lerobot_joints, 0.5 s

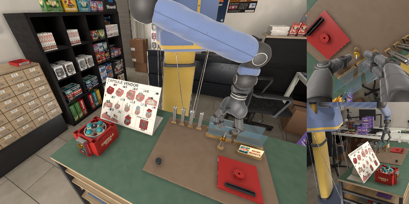R joints 86 6 -111 85 -70 -2 -36, 732 121 156, -1 -2 -100, -90 -44 2, 31, tips 0 -27 177, 15 26 178, -15 26 178. Torso joints 921. Base. Camera 1244 -208 650, -84 -4 -55, -3 100 -2
{"j1.pos": 86.1, "j2.pos": 5.5, "j3.pos": -111.0, "j4.pos": 84.9, "j5.pos": -69.8, "j6.pos": -1.8, "j7.pos": -36.1, "grip.pos": 20, "thumb_x.pos": 0.0, "thumb_y.pos": -27.3, "thumb_z.pos": 176.7, "index_x.pos": 15.2, "index_y.pos": 26.0, "index_z.pos": 177.6, "middle_x.pos": -15.2, "middle_y.pos": 26.0, "middle_z.pos": 178.4, "t1.pos": 921.2, "forward.pos": 0.0, "left.pos": 0.0, "turn_left.pos": 0.0}

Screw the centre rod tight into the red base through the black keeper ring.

{"j1.pos": 85.0, "j2.pos": 4.2, "j3.pos": -111.3, "j4.pos": 83.0, "j5.pos": -69.0, "j6.pos": -2.5, "j7.pos": -36.5, "grip.pos": 20, "thumb_x.pos": 0.0, "thumb_y.pos": -27.3, "thumb_z.pos": 176.8, "index_x.pos": 15.2, "index_y.pos": 26.1, "index_z.pos": 177.6, "middle_x.pos": -15.2, "middle_y.pos": 25.9, "middle_z.pos": 178.5, "t1.pos": 921.2, "forward.pos": 0.0, "left.pos": 0.1, "turn_left.pos": 0.0}
